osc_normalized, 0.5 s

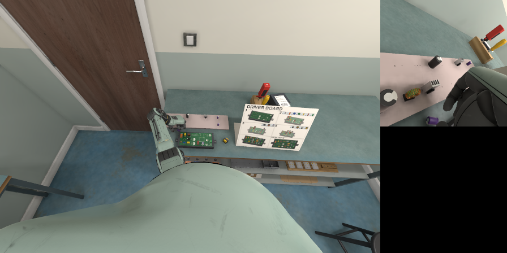R 620 223 32, -11 -13 -99, 69 -72 2, 10, tips 22 35 129, 24 77 130, 8 52 90, -13 49 80. Base. Camera 98 16 936, 52 12 -84, 23 -97 0

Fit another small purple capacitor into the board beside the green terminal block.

[0.000, -0.003, -0.181, -0.004, 0.013, -0.015, 0.82, 0.000, 0.000, 0.000, 0.000, 0.000, 0.000, 0.000, 0.000, 0.000, 0.000, 0.000, 0.000, 0.000, 0.000, 0.000]
